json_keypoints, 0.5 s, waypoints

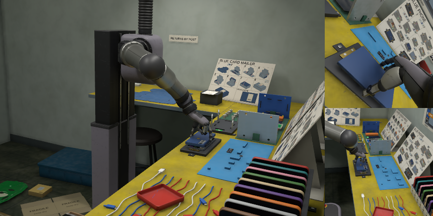R 377 -83 42, 0 1 -100, 100 -1 0, 51, tips 13 -4 105, 13 81 106, 5 37 53, -8 36 47. Base. Camera 831 -1435 515, -42 88 -24, 90 44 4
{"arm": {"points": [376.8, -84.0, 161.5, 341.6, -82.8, 41.5, 412.4, -83.2, 41.6], "thumb": [12.8, -4.4, 105.0], "index": [13.0, 80.7, 105.5], "middle": [5.3, 37.3, 52.9], "ring": [-8.3, 35.9, 47.2]}, "base": [0.0, 0.0, 0.000]}

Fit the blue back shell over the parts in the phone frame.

{"arm": {"points": [381.8, -83.9, 161.3, 354.4, -82.9, 41.2, 410.1, -83.1, 41.4], "thumb": [13.0, 8.6, 106.9], "index": [13.5, 66.6, 106.7], "middle": [5.4, 37.3, 52.9], "ring": [-8.2, 35.9, 47.2]}}
